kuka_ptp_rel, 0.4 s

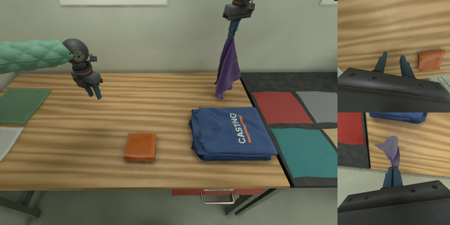R joints 109 40 -111 81 105 -84 17, 917 -290 1164, 1 0 -100, -35 94 0, 3. L joints 97 61 -108 115 88 -77 30, 696 333 991, 0 0 -100, -39 -92 0, 35. Torso joints 741. Base. Head 0 48. Camera 144 1 1498, 66 0 -75, 0 -100 0

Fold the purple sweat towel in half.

R: PTP_REL {A1 2.13, A2 -2.72, A3 0.87, A4 1.08, A5 1.82, A6 -1.49, A7 9.57}
R: GRIP(0.0)
L: PTP_REL {A1 -0.03, A2 0.40, A3 0.00, A4 -0.17, A5 0.10, A6 0.00, A7 2.90}
